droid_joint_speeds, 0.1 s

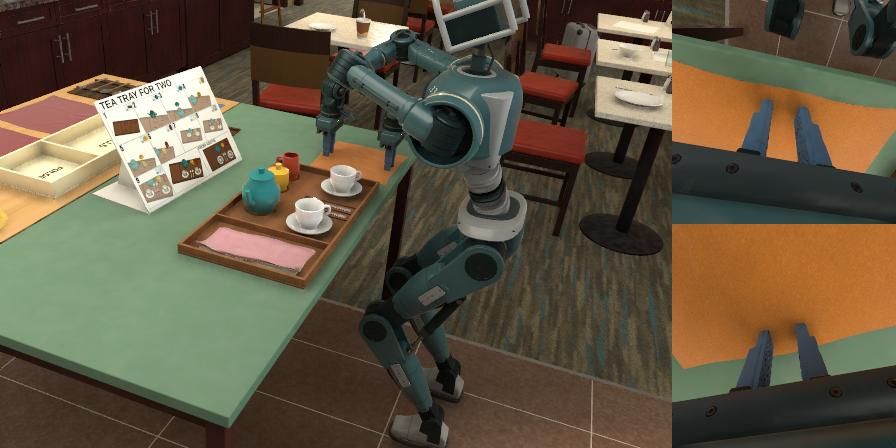R joints 101 30 -115 98 -83 69 66, 462 -121 13, 0 0 -100, 2 100 0, 25. L joints 107 -15 -112 103 -78 61 110, 256 -121 13, -1 0 -100, 1 100 0, 24. Torso joints 327. Base. Camera -184 1645 810, 28 -82 -49, -93 -36 8

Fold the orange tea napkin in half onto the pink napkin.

[0.00, 0.00, 0.00, 0.00, -0.02, -0.02, 0.01, 0.78, 0.00, 0.00, 0.00, 0.00, 0.00, 0.00, 0.00, 0.79, 0.000, 0.000, 0.000, 0.00]
